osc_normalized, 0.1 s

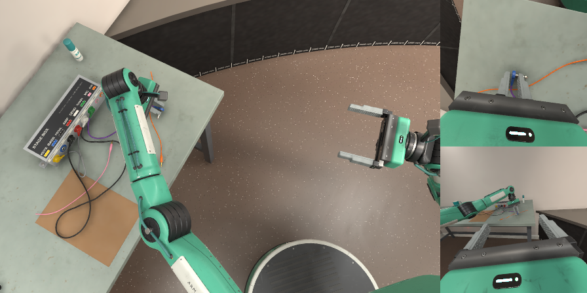R 509 -68 246, 56 82 -7, 83 -56 5, 110. L 814 362 24, 4 -30 -95, -77 60 -23, 18. Camera 340 288 959, 30 -8 -95, -29 -96 -1

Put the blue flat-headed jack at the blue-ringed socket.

[0.000, 0.000, 0.000, 0.000, 0.000, 0.000, -1.00, 0.002, -0.001, -0.001, 0.000, 0.000, 0.000, 1.00]
